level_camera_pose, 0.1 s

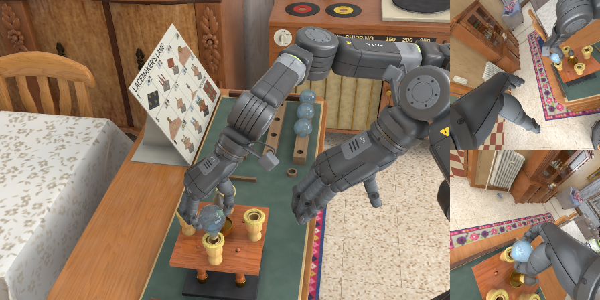R -71 729 729, 0 100 1, -91 1 -42, 47, tips 15 13 124, 23 76 125, 7 76 125, -10 43 56, -22 42 51. L 140 562 579, 0 100 0, 100 0 4, 96, tips 15 12 123, 21 -106 124, 4 -106 125, -13 -107 122, -28 -104 102. Base. Camera 994, -4 61 79, 100 6 0
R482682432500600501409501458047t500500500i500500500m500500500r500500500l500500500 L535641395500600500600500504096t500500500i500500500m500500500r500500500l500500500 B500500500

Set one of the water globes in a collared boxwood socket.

R482683432500600501409501458032t500513498i499493499m500493498r500499500l501499500
